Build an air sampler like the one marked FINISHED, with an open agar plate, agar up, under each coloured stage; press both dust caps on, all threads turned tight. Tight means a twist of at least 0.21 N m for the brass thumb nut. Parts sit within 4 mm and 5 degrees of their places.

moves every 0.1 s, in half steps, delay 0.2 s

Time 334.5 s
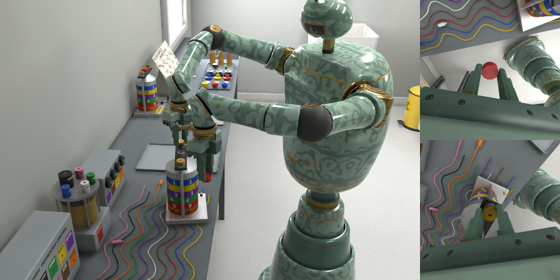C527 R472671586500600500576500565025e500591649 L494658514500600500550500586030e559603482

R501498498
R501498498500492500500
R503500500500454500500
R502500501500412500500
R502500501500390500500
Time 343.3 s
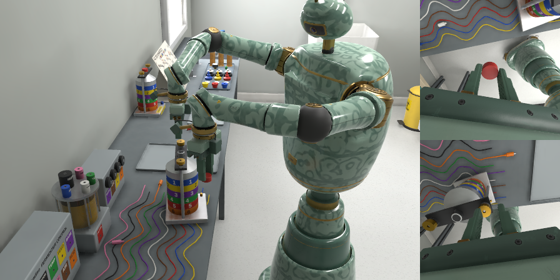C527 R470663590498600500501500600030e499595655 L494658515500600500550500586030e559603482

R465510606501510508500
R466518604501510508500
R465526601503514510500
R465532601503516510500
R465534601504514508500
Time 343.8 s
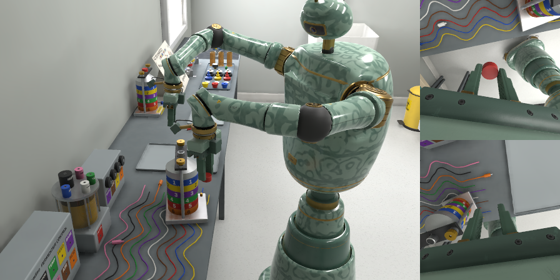C527 R461665617491600501510500599030e503596676 L494658515500600500550500586030e559603482

R467538602504512508500
R468538601503512510500
R467536600503512510500e524522545
R467536600503512510500e525522541
R467536600505512511500e524524538
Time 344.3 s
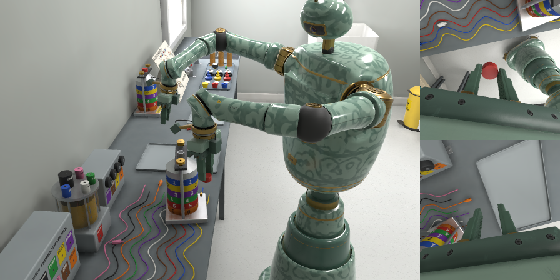C527 R452675644484599504522499597030e509604692 L494658515500600500550500586030e559603482

R467538602505512511500e522526534
R467536602503512510500e518520526
R468536601503512510500
R468534598503512510500
R468538601503512510500
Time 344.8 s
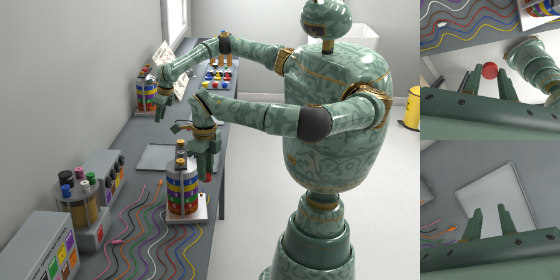C527 R443685671476597509533499594030e515610701 L494658515500600500550500586030e559603482

R466534597503510510500
R469530589503510510500
R476524569502508507500
R486516547502506504500
R491508523
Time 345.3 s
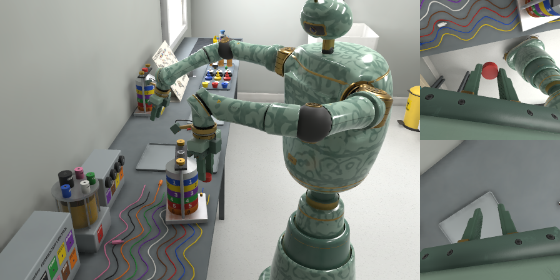C527 R434695696471595514542500591030e517616703 L494658515500600500550500586030e559603482

R497502508500502503500
hold
hold
R500498500
B500500497
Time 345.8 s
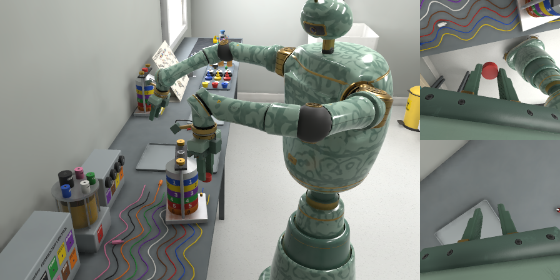C527 R433697700469594515544500590030e516618703 L494658515500600500550500586030e559603482

B500500486
B500501470
B500501455
B500501443
B500502434
B500502430
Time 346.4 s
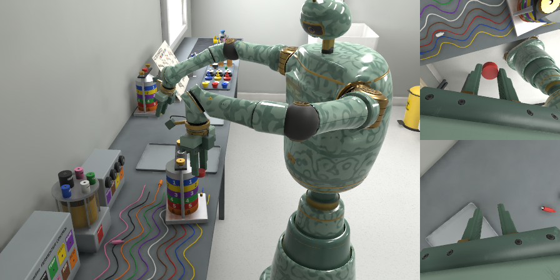C527 R441696714471594518551500586030e525618709 L487658524500600500557500582030e550603486

B500502429
B500501431
B500501437
B500501448
B500501461
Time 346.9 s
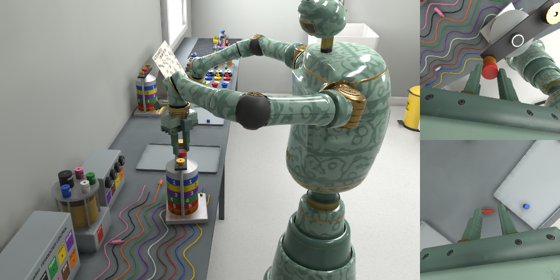C527 R476697751476594524571500570030e556618726 L473658555500600500576500565030e523603503

B500501476
hold
hold
hold
hold
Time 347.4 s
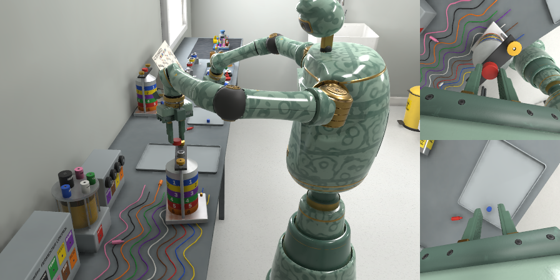C527 R497697766479594527579500561030e573618731 L469658572500600500584500555030e512603514

hold
R501508498 L508500496
R498520496 L516500492
R496540492 L517500490
R495554489500498500500 L516498492
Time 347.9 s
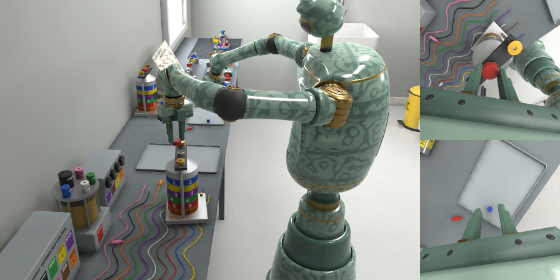C527 R496697765479594527579500561030e572618730 L469658572500600500583500555030e513603513

R495564489 L511498495
R494562491500498500500
R496546492
R498528493
R500512497
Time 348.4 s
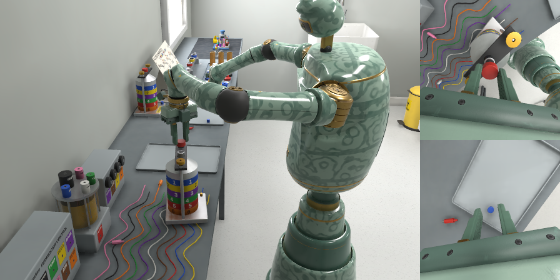C527 R495712763479594527579500562030e567625728 L472658570500600500583500555030e514603510

hold
hold
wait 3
R500496500
hold
R501498498
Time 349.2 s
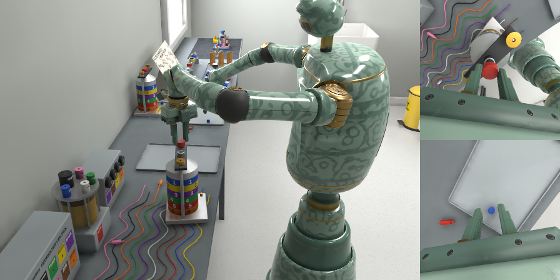C527 R494715762479594527579500562030e565627726 L472658570500600500583500555030e514603510

hold
hold
R500514500 L500510500
R500530500 L500518500
R500540500 L501524498
R500542500 L501522498
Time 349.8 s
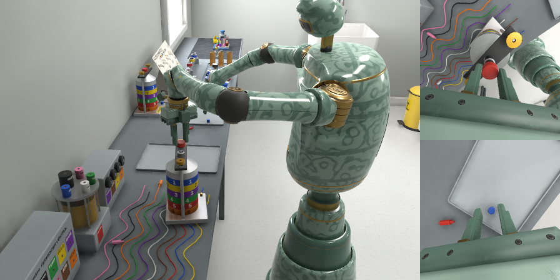C527 R494717762479594527579500562030e565628726 L472660570500600500583500555030e514603510

R500536500 L501518498
R500526500 L500514500
R502514501 L501514498
L503510500
L503504500
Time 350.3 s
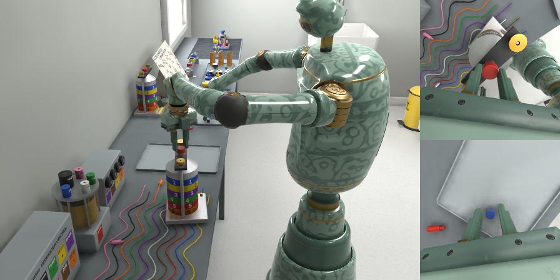C527 R494727762479594527579500562030e561635723 L472665570500600500583500555030e513606510

hold
hold
R501498498502500501470
hold
hold
hold
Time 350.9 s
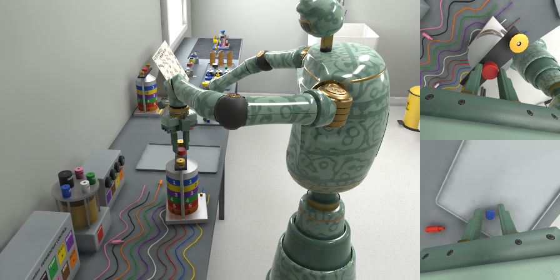C527 R494727762479594527579500562019e561635722 L472666570500600500583500555030e513607510

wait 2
R500486500500498500500 L500504500
R501468498500496500500 L500508500
R500440493500494500500e521452523 L501510498
R502416484498488499500 L503510500
R503404465498476499500 L503512500
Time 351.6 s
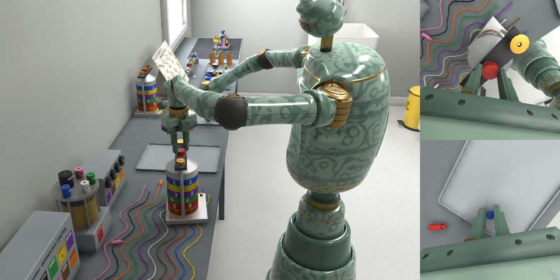C527 R494724762478594527578500563016e563633724 L472667570500600500583500555030e513608510

R502404450500464500500 L503518500
R500416446500464500500 L501522498
R501434448498470499500 L501524498
R500458456498478499500 L501524498
R498476462501484498500
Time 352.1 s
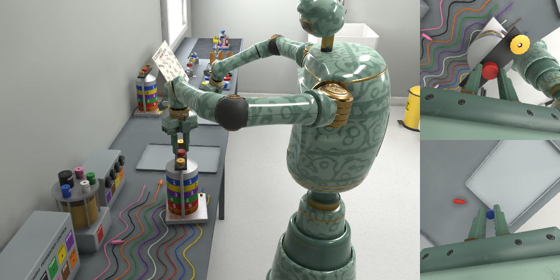C527 R495701753472594522561500579016e575619732 L472668570499600500583501555030e513609510

R500486460500484500500
R500490453500482500500
R501490431500474500500e510490503
R503488405500466500500
R506486390498462499500
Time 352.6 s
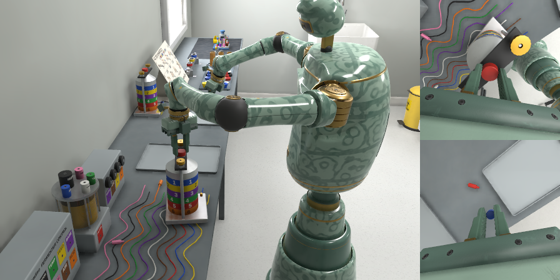C527 R495694741469594516547500589016e580617733 L472669570499600500583501555030e513609510

R505484385500460497500
R504484384501458498500
R505484382500458500500
R505484382498458499500e478490493
R506486383498458499500e464484488
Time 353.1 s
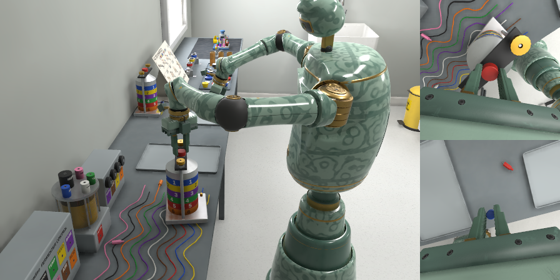C527 R497690713466594506513499599016e580615733 L472669570499600500583501555030e513609510

R506486380498458499500e462490487
R508484382500458500500e456492482
R506484383500458500500
R508486384500458500500
R506484383498460499500
